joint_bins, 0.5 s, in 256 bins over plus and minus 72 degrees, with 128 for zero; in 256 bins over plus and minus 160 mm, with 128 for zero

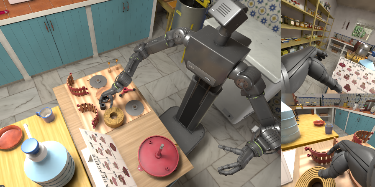R joints 21 45 -30 102 14 -63 105, 590 -294 941, 47 39 -79, 58 -81 -5, 32, tips 13 9 104, 13 70 105, 6 37 62, -9 34 56, -18 33 50. L joints -1 53 32 125 71 -61 64, 485 345 1217, 49 -73 -49, -86 -49 -12, 81, tips 13 10 103, 18 -89 104, 3 -89 105, -11 -90 102, -24 -88 86. Torso joints 806. Base. Camera 913 269 1960, -44 -39 -81, -73 68 6

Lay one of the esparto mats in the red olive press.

127 122 125 118 122 135 129 103 128 128 128 128 128 128 128 128 128 128 128 128 128 128 128 128 128 128 128 128 128 128 255 128 128 128 128 128 128 128 128 128 128 128 128 128 128 128 128 128 128 128
